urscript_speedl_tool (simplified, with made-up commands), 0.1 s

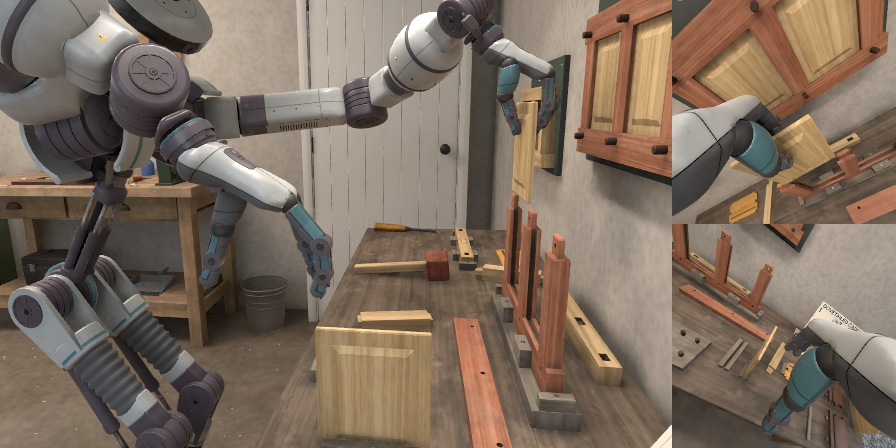R -94 195 582, 0 100 0, 98 0 -18, 119, tips 21 -14 152, 30 130 154, 6 130 155. L 369 34 988, 2 100 1, -98 2 18, 10, tips 22 -43 153, 33 -74 155, 9 -74 155. Base. Camera 466, -1 22 98, 100 2 0

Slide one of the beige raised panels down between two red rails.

right: speedl(in_tool([0.000, 0.000, 0.000, 0.00, 0.00, 0.00]), a=5)
right: rq_move(0)
right: set_thumb([0.000, 0.000, 0.000])
right: set_index([0.000, 0.000, 0.000])
right: set_middle([0.000, 0.000, 0.000])
left: speedl(in_tool([0.007, -0.021, 0.032, 0.09, 0.02, 0.18]), a=5)
left: rq_move(255)
left: set_thumb([0.000, 0.000, 0.000])
left: set_index([0.000, 0.000, 0.000])
left: set_middle([0.000, 0.000, 0.000])
set_base([0.000, 0.000, 0.00])
